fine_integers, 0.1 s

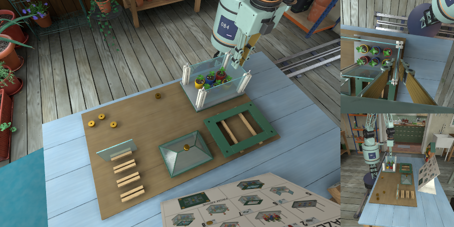R 481 235 146, 1 0 -100, -90 43 0, 16. Base. Camera 1099 393 680, -37 -34 -86, -66 75 -1
48147,23486,14579,-16721,26518,12,1599,0,0,0

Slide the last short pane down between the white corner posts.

49237,23239,18879,-16373,26734,11,1600,16,-6,-1
